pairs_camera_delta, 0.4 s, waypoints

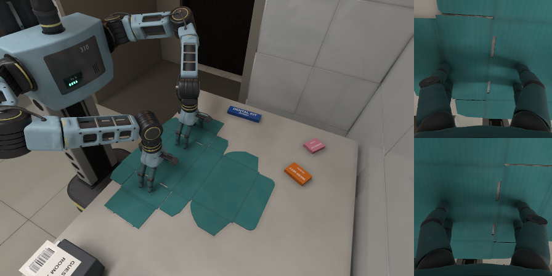R -172 120 805, -3 69 72, -47 62 -62, 112, tips 19 -66 131, 19 66 131, -19 66 131, -19 -67 131. L -69 -17 941, -4 69 72, -48 62 -62, 112, tips 19 66 131, 19 -66 131, -19 -66 131, -19 66 131. Base. Camera 684, 4 -69 -72

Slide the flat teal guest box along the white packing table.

R: position x=+1 y=-11 z=-10 rotation rx=+0.3 ry=+0.0 rz=+0.0 grip=-16 thumb thumb_x=+0 thumb_y=+12 thumb_z=+0 index index_x=+0 index_y=-13 index_z=+0 middle middle_x=+0 middle_y=-12 middle_z=+0 ring ring_x=+0 ring_y=+12 ring_z=+0 | L: position x=+2 y=-19 z=-18 rotation rx=+0.1 ry=-0.2 rz=+0.1 grip=-25 thumb thumb_x=+0 thumb_y=-16 thumb_z=-1 index index_x=+0 index_y=+15 index_z=-1 middle middle_x=+0 middle_y=+15 middle_z=-1 ring ring_x=+0 ring_y=-16 ring_z=+0 | base forward=+0 left=+0 turn_left=+0.0
